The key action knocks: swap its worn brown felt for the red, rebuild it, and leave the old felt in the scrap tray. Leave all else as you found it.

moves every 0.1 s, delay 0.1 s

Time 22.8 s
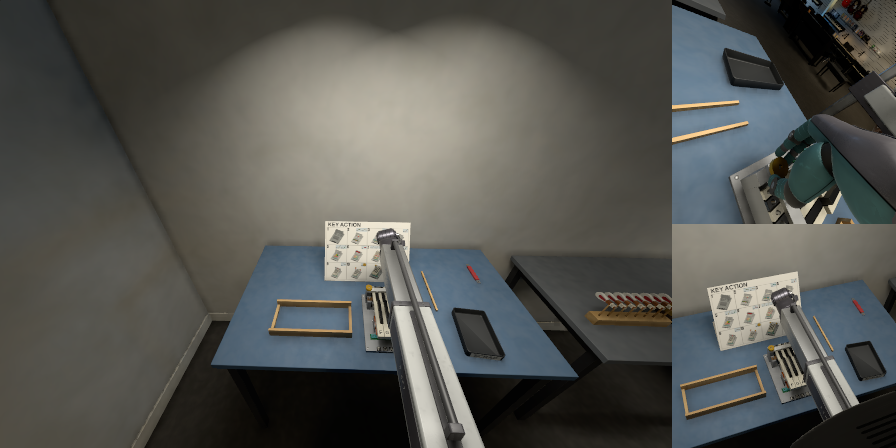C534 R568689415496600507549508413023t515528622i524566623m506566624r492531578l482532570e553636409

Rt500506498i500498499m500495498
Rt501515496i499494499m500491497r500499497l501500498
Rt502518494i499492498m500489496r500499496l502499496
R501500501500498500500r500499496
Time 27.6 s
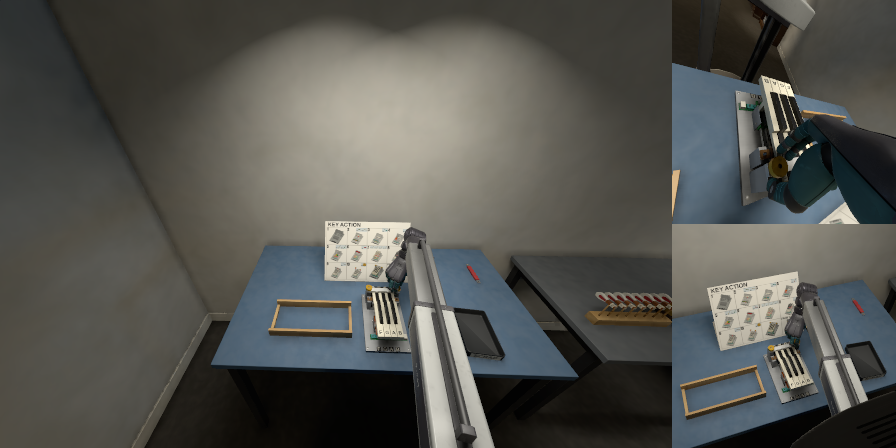C534 R568689415506600506430508429036t515523622i523574623m506573623r492529570l482531563e577636410

R501500500499506500500r499501503l500501504
R500499500499516500500r500501502l500500504
R500499501500529500500l500500502
R500499501501542500500r500500501l500501502
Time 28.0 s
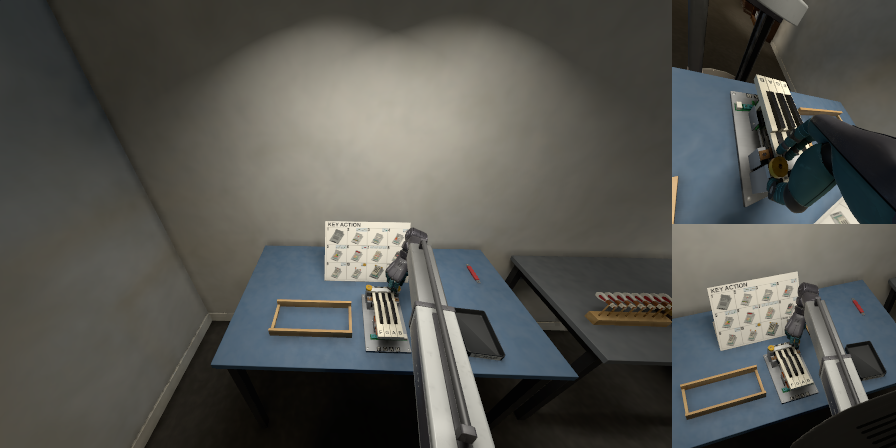C535 R568689415506600505423508436035t515522622i524572623m506573623r491531577l482532568e579636409

R500499501501550500500
R501499501500553500500
R500499501500553501500l500500501
R500500501501553500500
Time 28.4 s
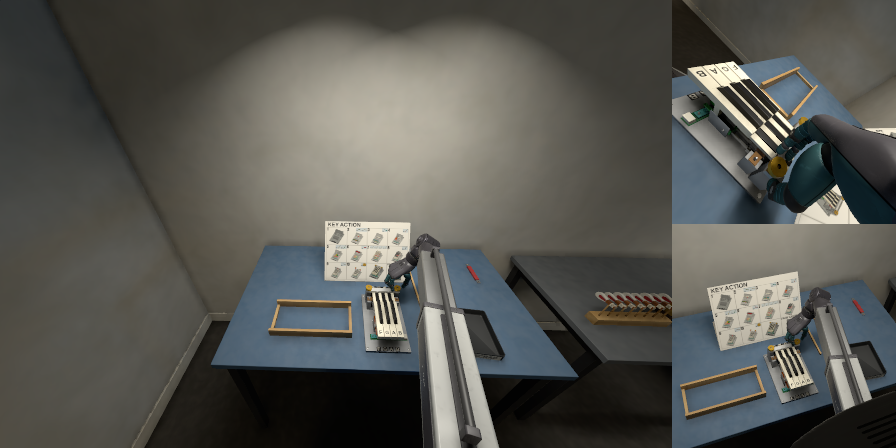C534 R568689415509600500400509498035t515523622i524572623m506573623r491531578l482533570e585636396

R500500501501553500500
R501500501501553500500
R501500501501553499500
R501500501501553499500
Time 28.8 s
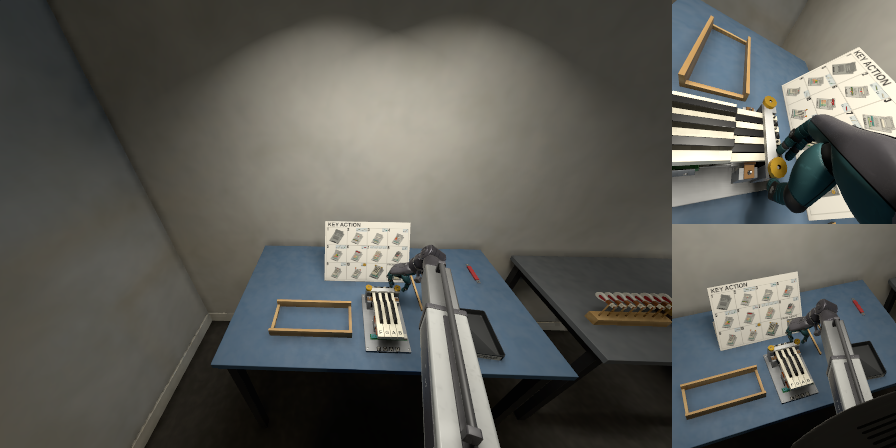C534 R568689416506600494427509567035t515523622i524572623m506573623r491531578l482532570e582636379

R501499501501553499500
R501499500501553499500
R500500500501553499500
R500500501501553499500
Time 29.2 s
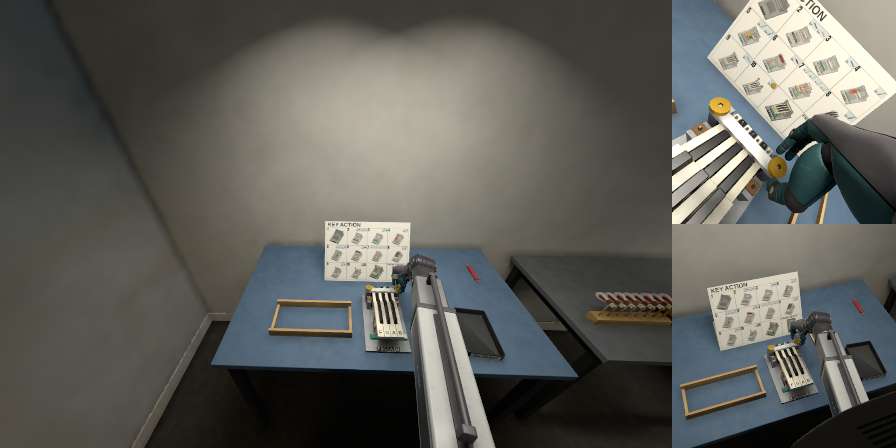C534 R568689416500600491494509599035t515523622i524572623m506573623r491531578l482532570e569635368

R501500501500553498500
R501500501500553498500
R501500500500553498500
R501500500500553498500
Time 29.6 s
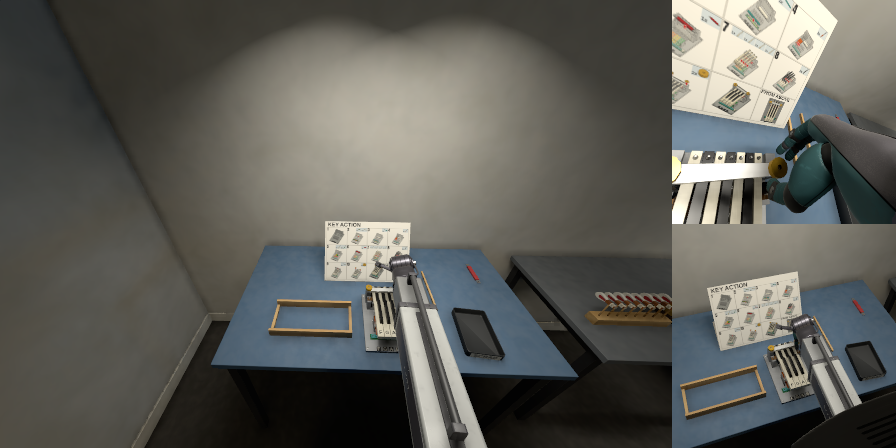C534 R568689416494600494565508576035t515523622i524572623m506573623r491531578l482532570e555635370

R501500500499553499500
R500500500499553499500
R501499500499553499500
R500499500499553499500
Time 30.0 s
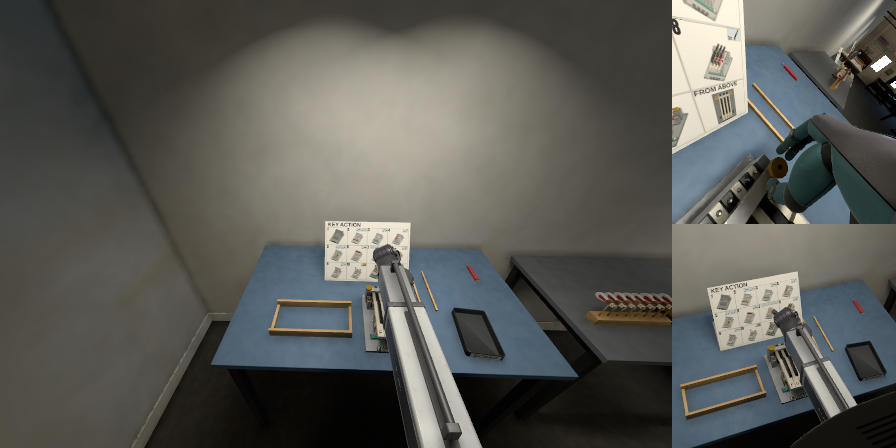C534 R569689415492600500599508509035t515523622i524572623m506573623r491531578l482532570e546636384

R500500501498553500500
R500500501498553500500
R500500500498547500500
R500501500499537500500
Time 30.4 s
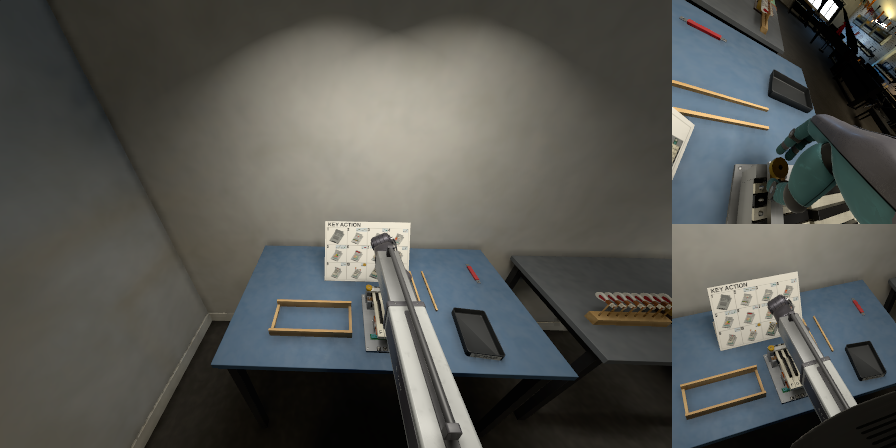C534 R568689415494600506578508438035t515523622i524572623m506573623r491531578l482532570e548636402

R500501500499523500500
R500500500499511500500
hold
hold
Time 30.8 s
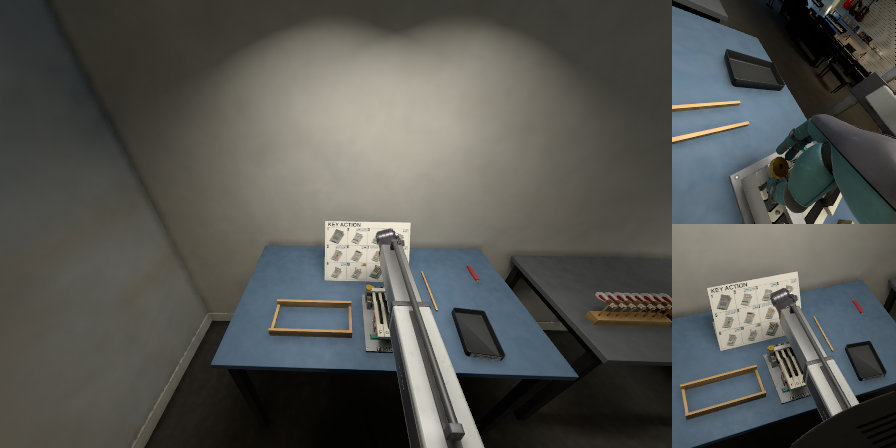C535 R568689415497600507549508413035t515523622i524572623m506573623r491531578l482532570e552636409

hold
Rt500503500i500496500m500497500
Rt500505500i500495500m500496500
Ri500494500m500496500
Rt500504500i500494500m500496500
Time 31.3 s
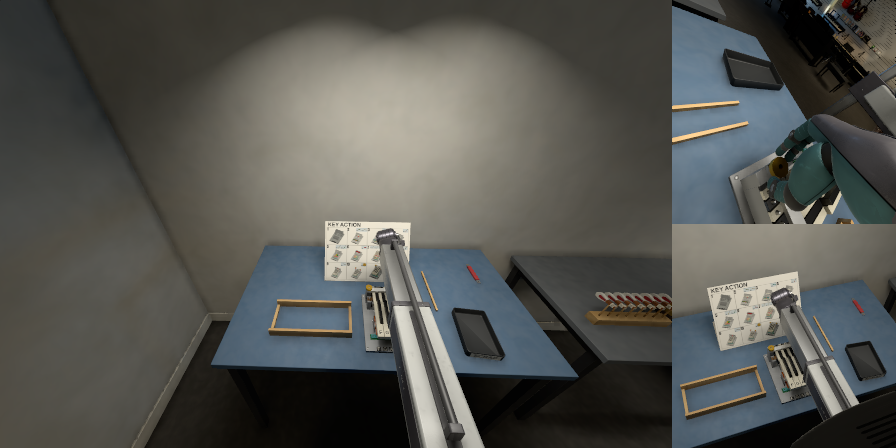C534 R568689415497600507549508413028t515526622i524568623m506570623r491531578l482532570e553636409

Rt500504500i500494499m500496500
Rt500499500i500494499m500496500
Ri500499500m500496500
Rm500496500
Rm500498500
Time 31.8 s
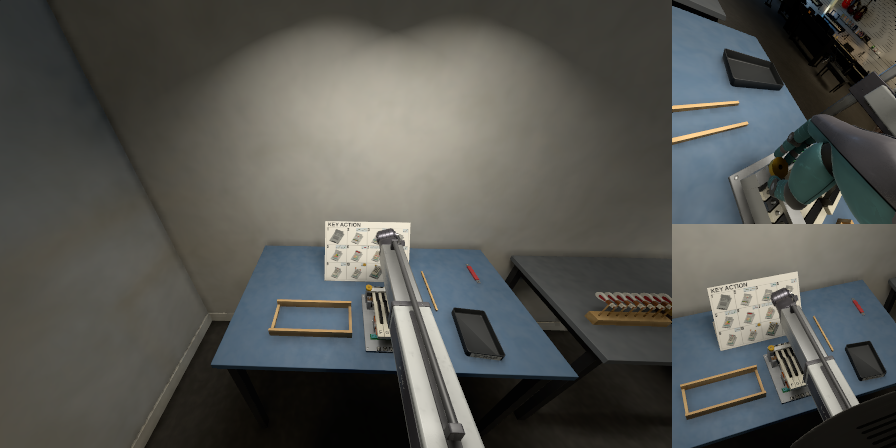C534 R568689415497600507549508413024t515526622i524565623m506564623r491531578l482532570e553636409

Rt501509498i499495499m500497499r500500498l501500499
Rt501516495i499492498m500494497r500499496l501499496
Rt501511497i499494499m500496498l502499496
R501500501500494500500t501512497i499493499m500495498r500499496l502499496
R501500501500484500500t502513496i498492498m500493497r500499496l502500496
R501500501500471500500t502514496i498490498r500499496l501499496
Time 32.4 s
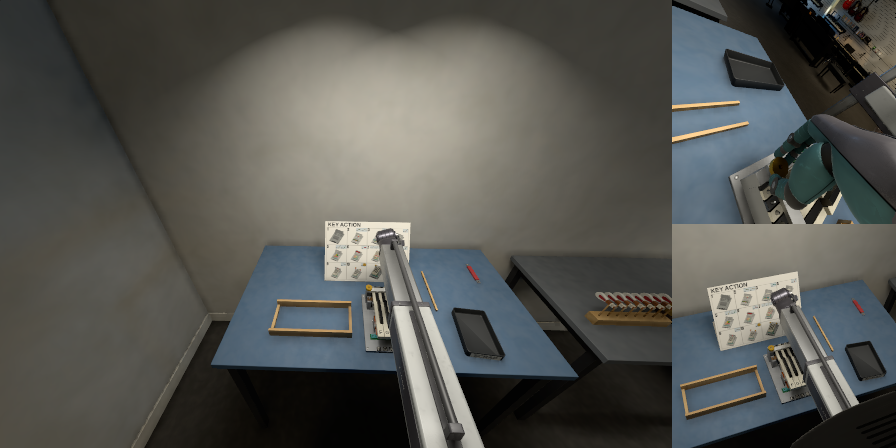C534 R568689415496600507552508415021t515529621i524564623m506564623r491531575l483531566e552636409

R501500501500458501500t502515495m500492497r500499496l501499496
R501500501500450500500t502516495r500499496l500499496
R501500501501447500500t502518493i499489497m500491496r500499496
R501500502501447500500t502521492i499489497m499491496r500499496l500500498
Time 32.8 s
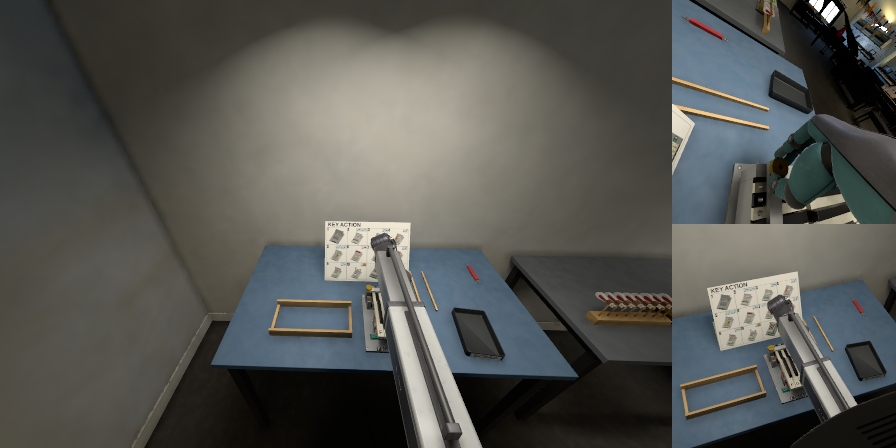C534 R568689415493600503589508455020t515528622i523563623m506563622r492529571l484530561e546636398

R501500502501447500500r500499496l500501498
R500500502501448500500r500500496
R500500501500448500500t503521492i498489497r500500496
R500500501500447501500
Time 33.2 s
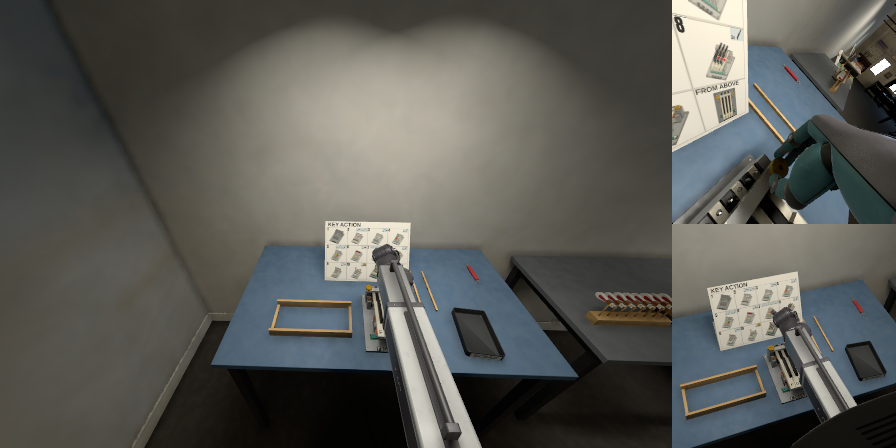C534 R568689416493600497595508529019t515529621i524563623m505563622r492528567l483531557e547636381

R500500501501447501500
R500500501501447501500
R500500501501448501500
R500500501501448501500
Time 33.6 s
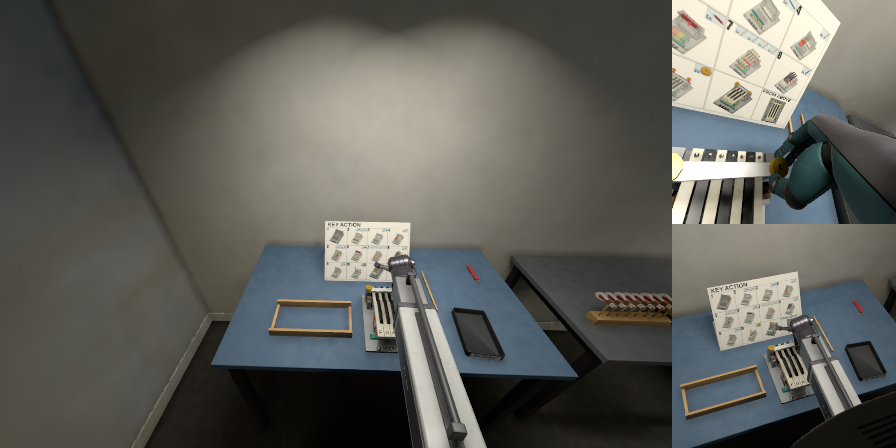C534 R568689416498600492548508587019t515529621i524564623m505562622r492528565l483531557e557636369

R500500501500447502500
R500500501500447502500
R500500501500447502500
R500500500500447502500t500520492i498487496m501492497r500501497l501500500
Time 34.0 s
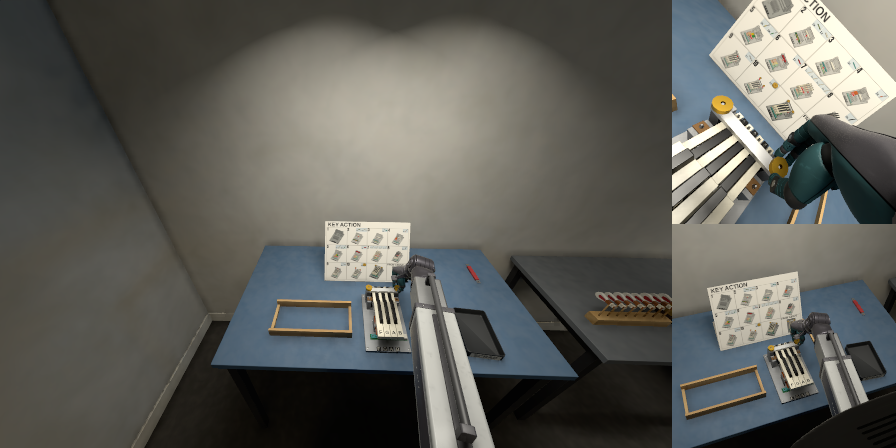C534 R568689416504600492474508596019t516529621i524564623m505562622r492528565l483531557e572636370

R500500500500447502500
R500500500499447501500
R500500500499447501500
R500500500499447501500
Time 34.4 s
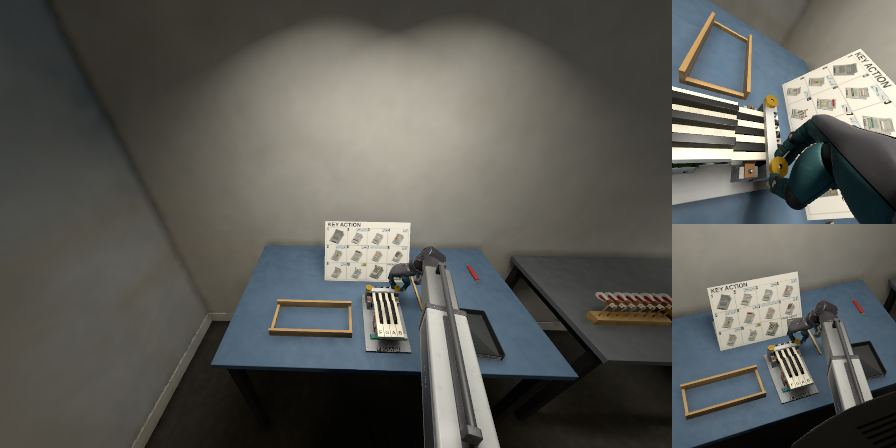C534 R568689415508600497415509552019t515529621i524564623m506563622r492529564l483531556e583636382

R501500500499447501500
R501500500498447501500
R501500500498447500500
R501500500498452500500
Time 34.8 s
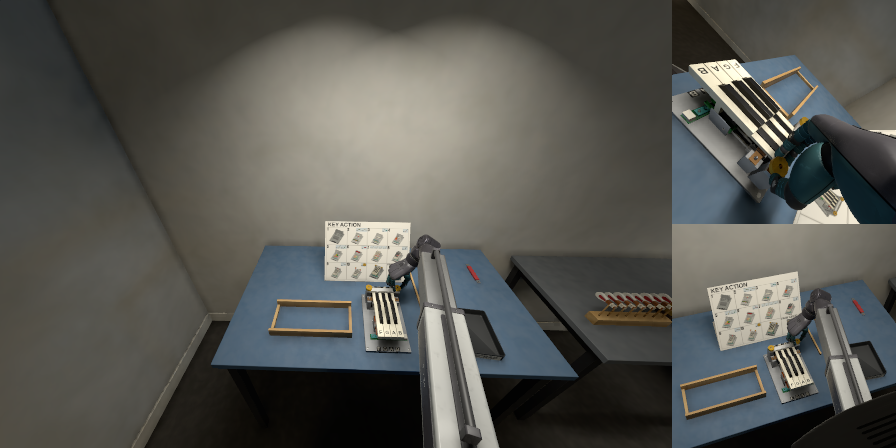C534 R568689415508600504403509478019t515529621i524564623m506563622r492529564l483531556e584636399

R501500500498463500500
R501500500498477500500
R501500500499489500500
hold
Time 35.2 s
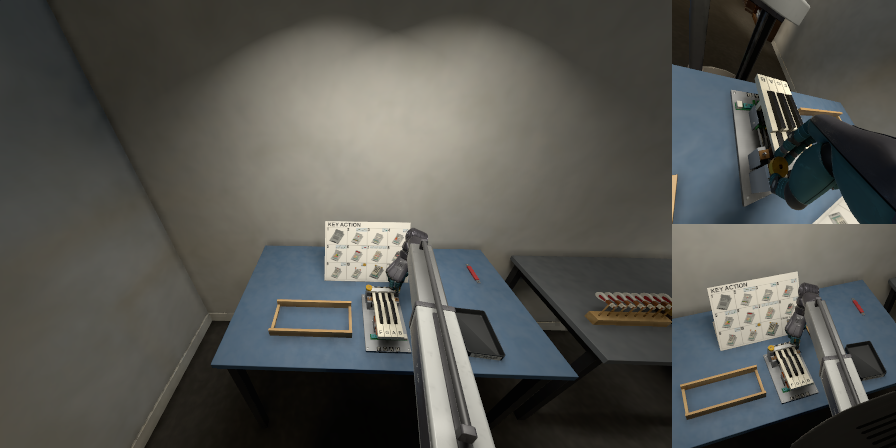C534 R568689415505600506428508431019t515529621i524564623m507563622r492529564l483531556e578636409

hold
Rt501515495i499490498m499493497r500500499
Rt500505498i500497499m500498499
Rt500499500i500501500m500501500r499500500l499500500
Rr499500500l499500500
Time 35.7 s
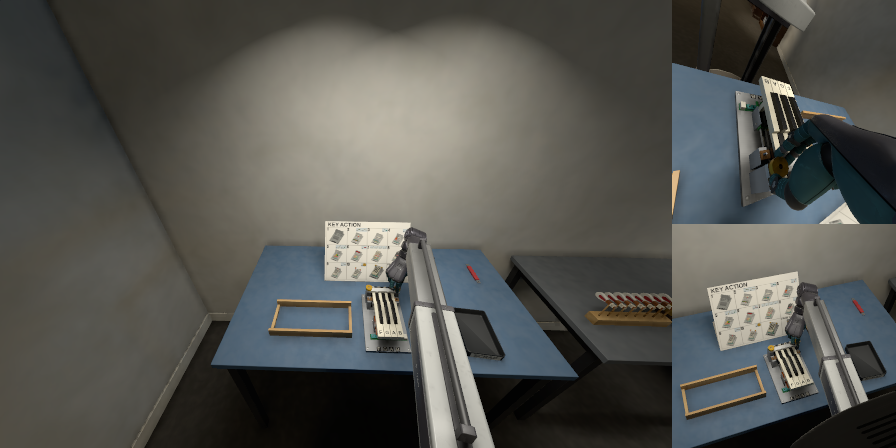C534 R568689415505600506430508429021t515528621i524564623m506564622r492529564l483531556e578636410

Rt500499500i499501500m500501500r500500499l501500500
Rm500501500r501500500l501500500
Rt500497500i500503500m500503500
Rt500495500i500505500m500507500r500500503l500500502
Rt500496500i500505500m500507500l500500508
Rt500498501m500504500r499501509l500499509
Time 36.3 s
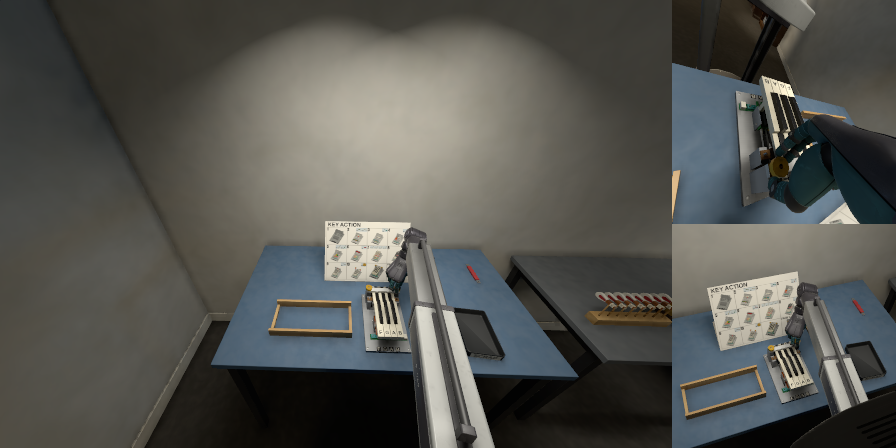C534 R568689415505600506430508429031t515524621i524569623m506570622r492529566l483531557e578636410

R500500501500502500500l499501507
R500499501500511500500i500501500r499501504l500501504
R500499501500522500500r500501503l500501502
R500499500500536500500r500501503l500501503
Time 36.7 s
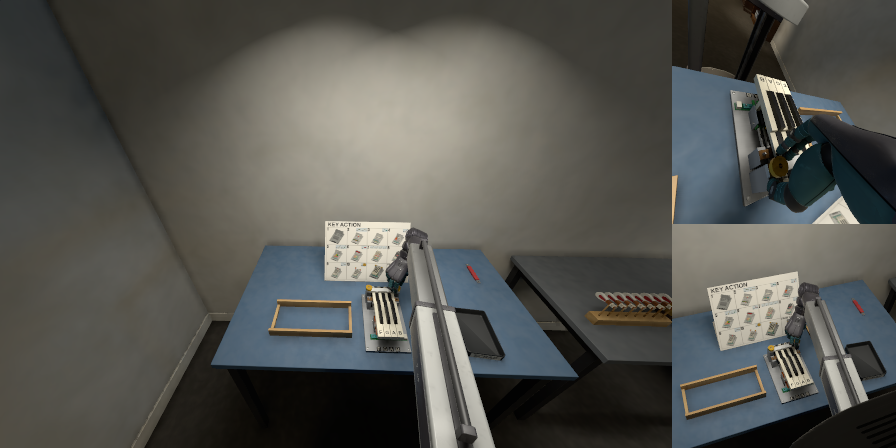C535 R568689415506600506423508436034t515523622i524572623m506572622r492530574l482531565e579636409

R500499501500546500500r500501503
R500499501500552500500r500501503l500501505
R500499501501553500500
R500500501501553500500l500500502
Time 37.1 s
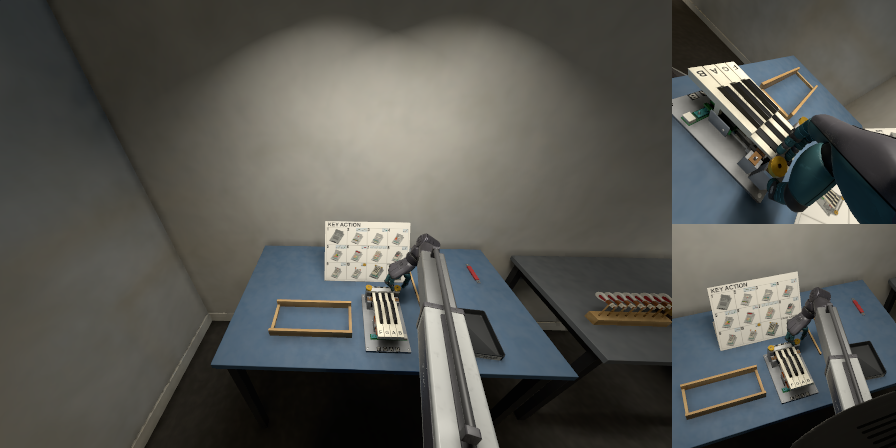C534 R568689415509600500400509498034t515523622i524572623m506572622r492531578l482532569e585636398

R500500501501553500500l500500501
R500500501501553500500
R501499501501553500500
R501500501501553500500
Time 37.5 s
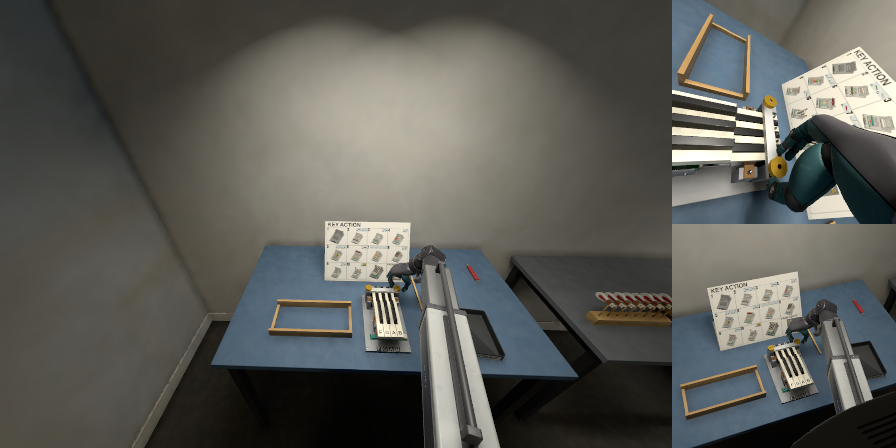C534 R568689416506600494427509568034t515523622i524572623m506572622r492531578l482532570e582636381

R501500501501552499500
R501500500501553499500
R500500500501553499500
R500500500501553499500
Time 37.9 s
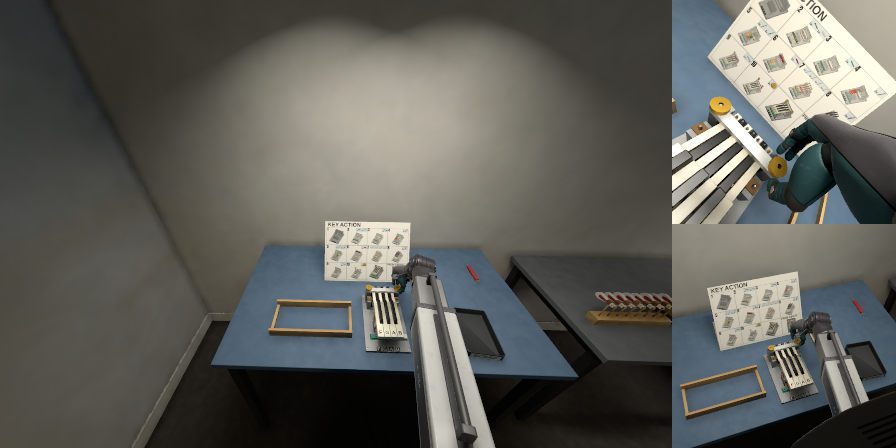C534 R568689415500600492495508599034t515523622i524572623m506572622r492531578l482532570e571635369

R501500501500552498500
R501500501500552498500
R501499501500553498500
R501499500500553498500
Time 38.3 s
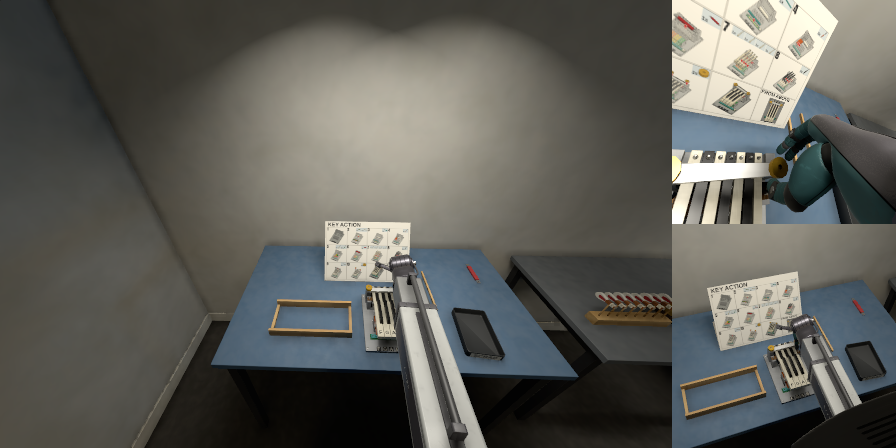C534 R568689415494600494565508576034t515523622i524572623m506572622r492531578l482532570e556635369

R501500500499553499500
R501500500499553499500
R501500501499553499500
R501500500499553499500
